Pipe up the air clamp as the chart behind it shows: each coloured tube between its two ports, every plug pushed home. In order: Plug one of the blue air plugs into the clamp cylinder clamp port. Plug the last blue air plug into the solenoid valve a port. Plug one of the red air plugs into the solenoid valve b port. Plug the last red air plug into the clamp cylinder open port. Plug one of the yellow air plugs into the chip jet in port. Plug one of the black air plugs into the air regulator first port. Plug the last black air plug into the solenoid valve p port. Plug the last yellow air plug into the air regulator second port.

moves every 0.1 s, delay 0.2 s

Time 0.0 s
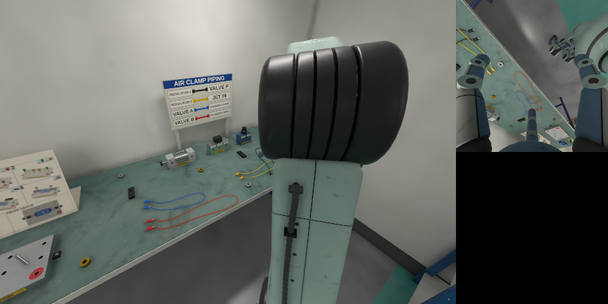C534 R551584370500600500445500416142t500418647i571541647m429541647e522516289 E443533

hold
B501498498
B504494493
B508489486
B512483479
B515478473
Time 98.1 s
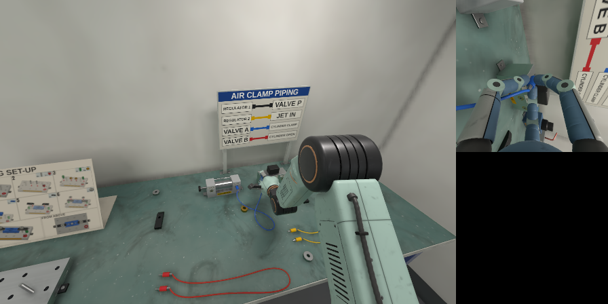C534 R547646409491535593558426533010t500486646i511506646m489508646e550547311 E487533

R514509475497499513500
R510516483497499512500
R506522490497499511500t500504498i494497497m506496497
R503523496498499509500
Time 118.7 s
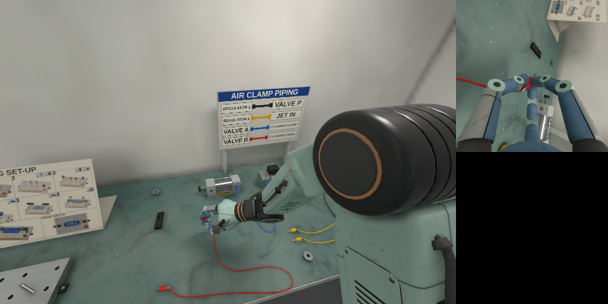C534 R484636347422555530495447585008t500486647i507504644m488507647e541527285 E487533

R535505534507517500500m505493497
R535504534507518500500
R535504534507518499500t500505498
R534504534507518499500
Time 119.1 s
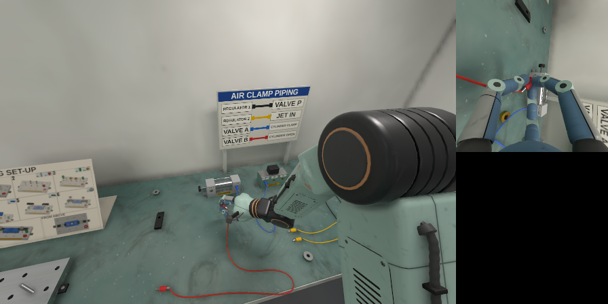C534 R499638363432550554517440578008t500486647i507504644m488507647e544529289 E487533

R534504535507518499500t500504498i501500500m505494497
R535504536507518498500m504494497
R535505535506518497500m504495497
R535504535506518497500
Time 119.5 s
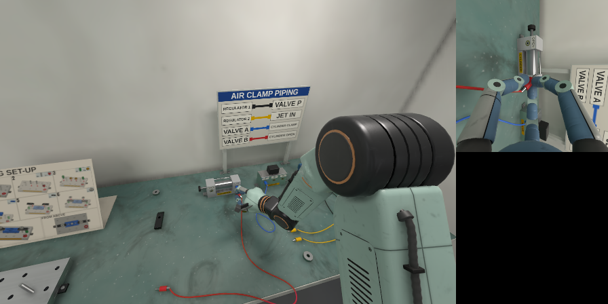C534 R516639378450544574535432564008t500486647i507504644m488507647e546532294 E487533

R534505536506518497500t500506497i499500499m506493496
R532505536506517497500t500507497i498499498m507492495
R530505537506517496500i497498499m508491495
R525505537505515496500
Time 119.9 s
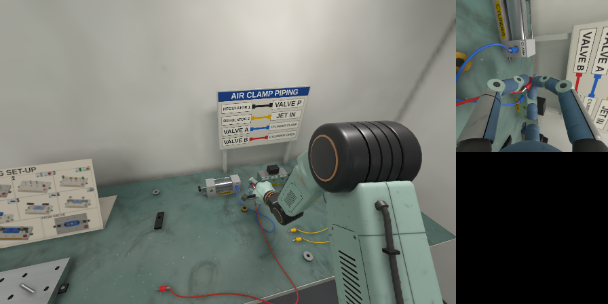C534 R532641394473539588546425547008t500486647i507504644m488507647e547537301 E487533

R516507537503511497500
R507508533502508498500
R500507527i501501500m506492496
R497505517501502499500t501506498m505493497
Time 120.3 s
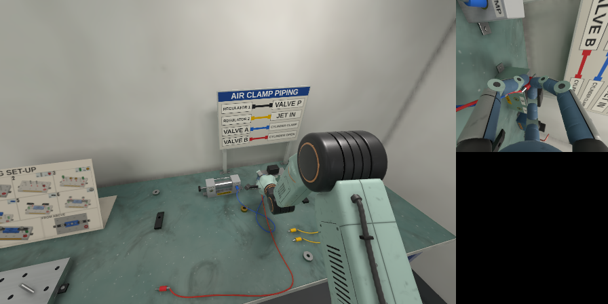C534 R543643410492534594550420534005t500486647i504502643m489507647e547545308 E487533

R497502507t501505498i502501501m504493497
Ri502501501
Ri502501501m503494497
Rt500504498i502501501
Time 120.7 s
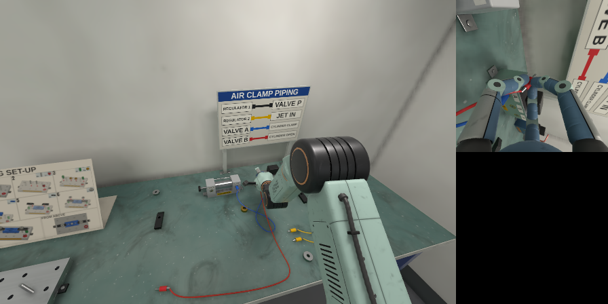C534 R542645416495533594550419531007t500486647i505503643m489507647e545550312 E487533

Ri502501501m503495498
R500501500
R502505501
R504509501
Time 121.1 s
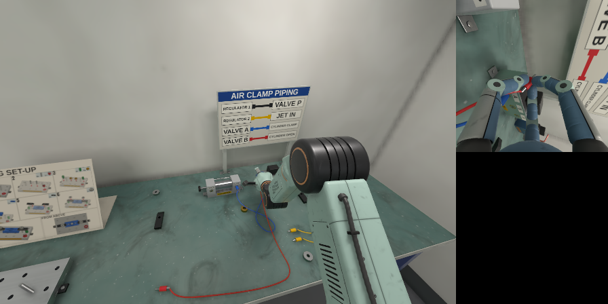C534 R542645416495533594550419531009t500486647i507504644m488507647e545550312 E487533

R503509501t500503499i501501501
R502507500
R503506500m501494498
R503505500
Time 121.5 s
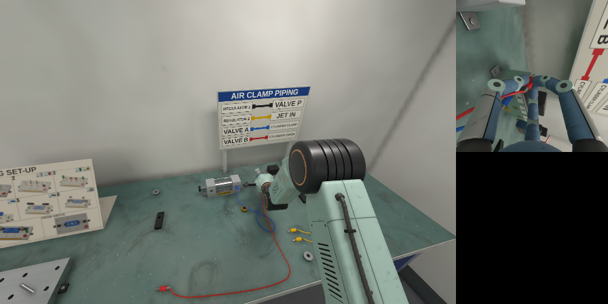C534 R543648417495533594550419531009t500486647i508505645m490509647e546552314 E487533

R503506500i501500500
R503506500i500501500m499494499
hold
hold
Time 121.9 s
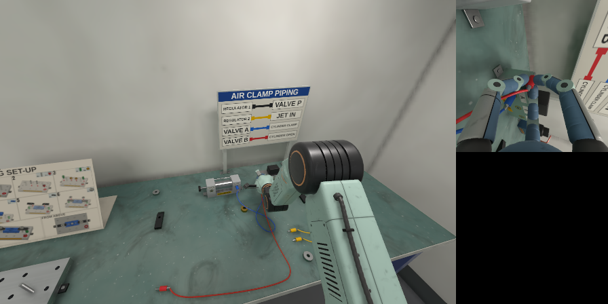C534 R544650417495533594550419531010t500485647i511505646m491509646e546553315 E487533

hold
Rt500506497i493498497m500492498
R502501500t501507497i492498496m501491498
R503496498499500502500
R507491493499500504500t501507497i492497496m502491498
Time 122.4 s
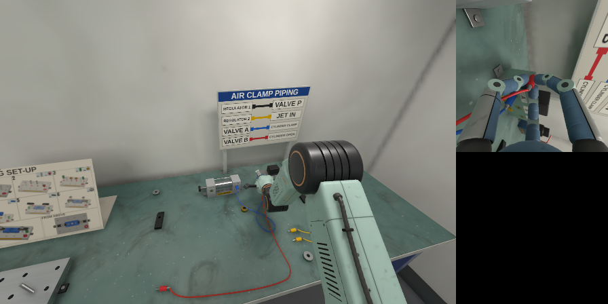C534 R544650417495533594550419531010t500485647i511506646m491509646e546554315 E487533

R519492485499500507500t501508497m504492497
R529497479499499511500t501506497i498498499m504495497
R536502476499499513500m507497496
R536503476499499513500t500506497i501499500m506498497
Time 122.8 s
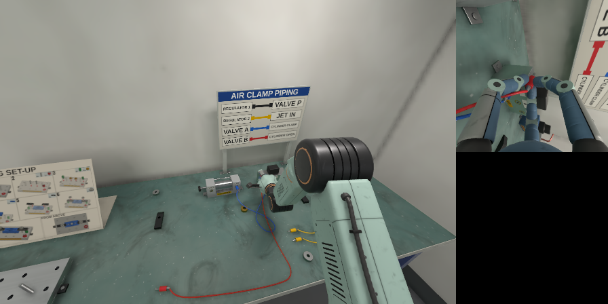C534 R547647413493533594555423532009t500485647i507506644m487506647e549550312 E487533

R532505477498499513500t500505498
R529509478498499513500t500506498i499497499m506496497
R522516481499499513500i498497499m507495497
R515521485499499512500
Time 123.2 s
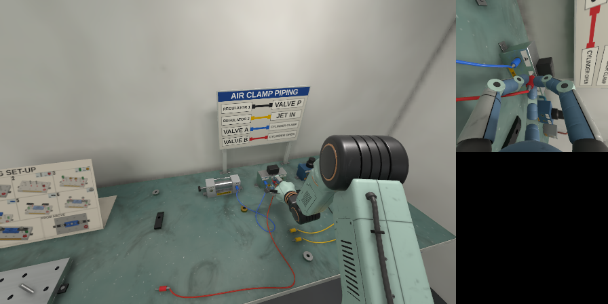C534 R562648402485533593569436534010t500486647i508506645m489508647e560548311 E487533

R508520490499499509500m506495497
R504516493500499507500i498498499m505496497
R502510496500500504500
R500505499t500505498i499499500m504496498
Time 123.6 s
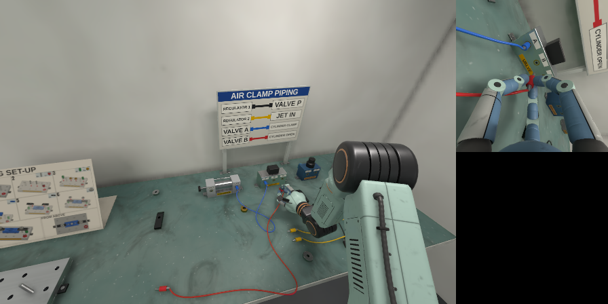C534 R568656395478531592578449536009t500486647i509506645m489508647e568554313 E487533

R499501500500500501500t500504498i500499500m503496498
R500500500
Rm502497498
Rt500503499i501500501m502497499
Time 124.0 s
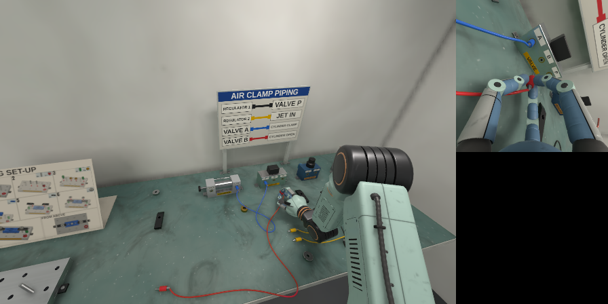C534 R569659394477530592580452536010t500486647i509506646m489508647e570557315 E487533

hold
Rt500504499i500499500
hold
hold
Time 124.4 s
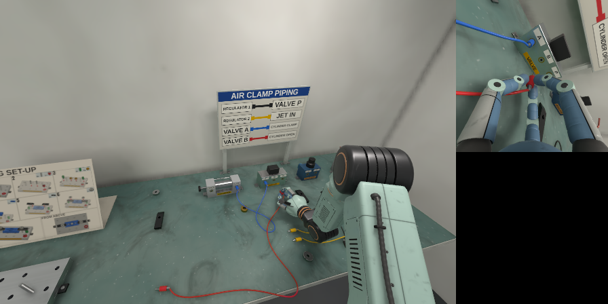C534 R569659394477530592580453536011t500485647i510506646m489508647e570557315 E487533

R497500509500502500500t500506497i496497498m506495497
R494500518500503500500t500507497i495497498m507494496
R493499522501504501500
R494499523501504501500i495497498m507494496
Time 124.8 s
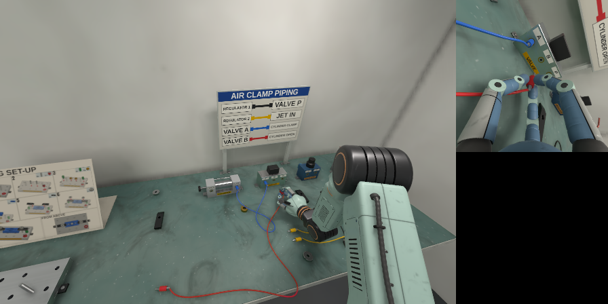C534 R568659396478530593581453535010t500486648i510506646m489508647e569557316 E487533

R494499521501504501500
R495499518501504500500i496498497
R496500512500502500500t500506497i497498498m506494497
R499500507
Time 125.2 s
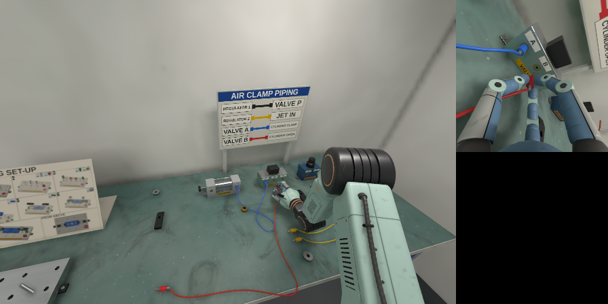C534 R566658406482529594583453530009t500486647i509505646m489508647e565559318 E487533

R500501504
R500501503i496497498m507494496
R500501503t500507497
R500500502
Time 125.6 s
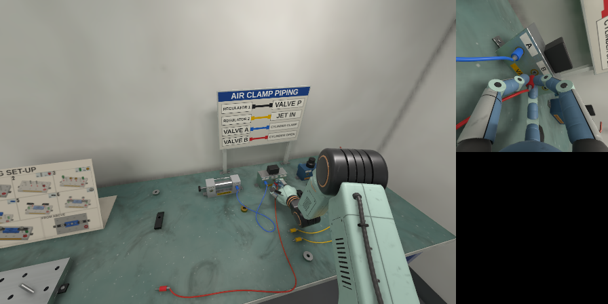C534 R565658410484529594584453528009t500486647i509506646m489508647e563561319 E487533

R500500502
R499500503
R499500503
R499500503
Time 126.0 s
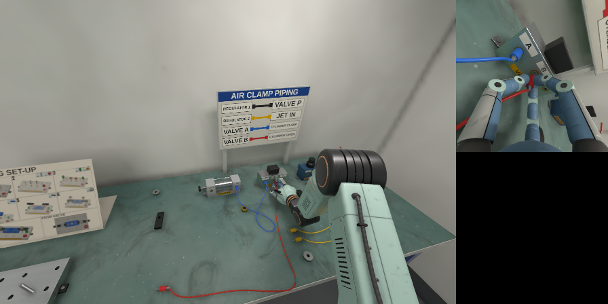C534 R565659411484529594584453528009t500486647i509505646m490508647e563561319 E487533

Ri495497498m508493496
Rt500508496i494497497m508493495
Rt500509496i493496496m509492494
hold
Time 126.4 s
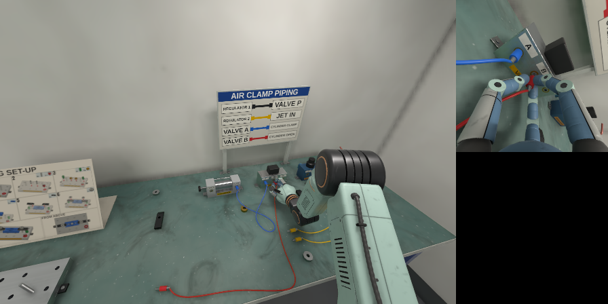C534 R565659412484529594584453528009t500486647i509505646m490508647e563561319 E487533

Rt500511495i491495495m511491493
Rt500516491i485491490m519487487
Rt500521488i479488485m524484482
R500500502
R499500503m523483482
R499500504
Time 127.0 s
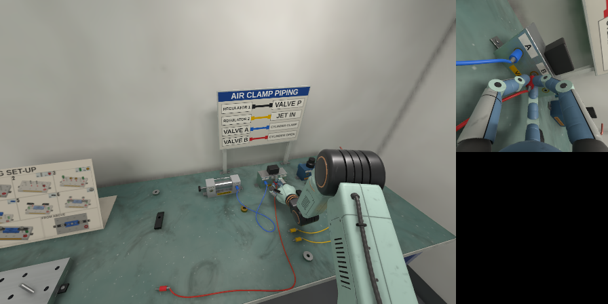C534 R565659412484529594584453528007t500487647i508505645m491508647e563561319 E487533

R499500506
R499501507
R498501507
R498500507
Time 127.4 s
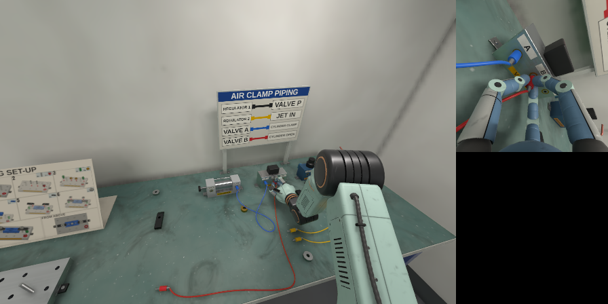C534 R565658413484529594584453528007t500487647i508505645m491508646e563562320 E487533

R498501508
R498501508i481489487
R498501509
hold
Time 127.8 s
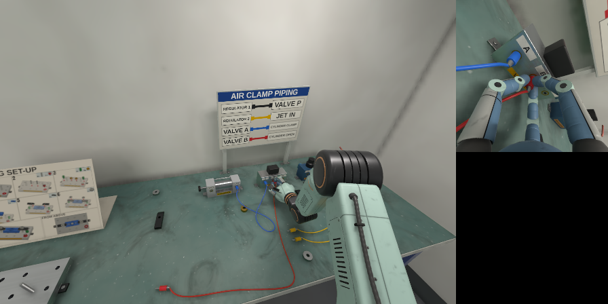C533 R564658414484529594584453528007t500487647i508505644m491508646e563562320 E487533

Ri480488486m523484483
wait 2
R499501503t500511495i489494494m512491493
R500501500t500499500i499500500m501500500
Rt500498500i502501500m498501500
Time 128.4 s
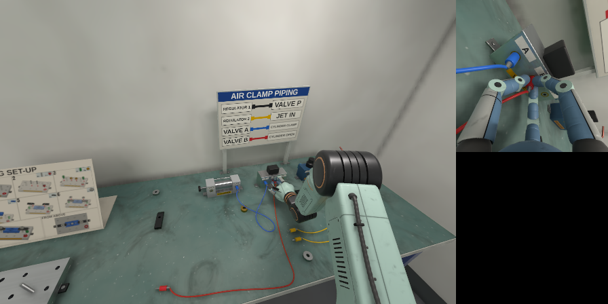C534 R564658415484529594584453528007t500487647i508505645m491508646e562562320 E487533

R500501501t500496500i503502500m497501500
R501502498501499500500t500492499i507504500m493503499
R502502494501498500500i509505501m491502500
R502502492501497500500t500496500m493501500
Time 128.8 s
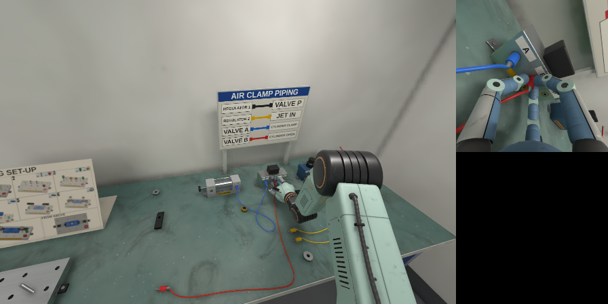C534 R564658414484529594584453528012t500485647i510506645m489510647e563562320 E487533

R502501492501497500500t500504500i499499501m503496500
R503501493501497499500t500504501i498498501m504497500
R503501494502497499500t500505500i497498500m504497500
R501501496501498500500t500505500i496497500m504497500
